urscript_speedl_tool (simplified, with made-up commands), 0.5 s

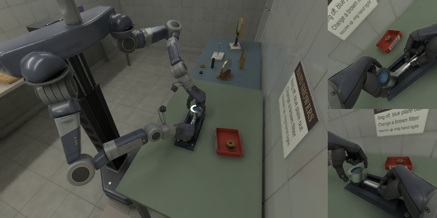R 92 665 550, 32 69 64, 94 -18 -28, 0, tips 16 38 124, 16 59 126, 6 44 66, -10 42 58, -22 41 53. L 136 631 643, -1 100 0, -85 -1 52, 47, tips 15 -4 125, 15 -89 126, 7 -44 74, -10 -40 66, -22 -39 60. Base. Camera 702, -4 69 72, 100 6 0

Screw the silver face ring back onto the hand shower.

right: speedl(in_tool([-0.001, 0.000, 0.000, 0.00, 0.00, 0.00]), a=5)
right: rq_move(255)
right: set_thumb([0.000, 0.000, 0.000])
right: set_index([0.000, -0.004, 0.000])
right: set_middle([0.000, 0.000, 0.000])
right: set_ring([0.000, 0.000, 0.000])
right: set_little([0.000, 0.000, 0.000])
left: speedl(in_tool([-0.003, -0.001, -0.002, 0.01, 0.00, -1.80]), a=5)
left: rq_move(153)
left: set_thumb([0.000, -0.016, 0.000])
left: set_index([0.000, 0.012, 0.000])
left: set_middle([0.000, 0.000, 0.000])
left: set_ring([0.000, 0.000, 0.000])
left: set_little([0.000, 0.000, 0.000])
set_base([0.000, 0.000, 0.000])
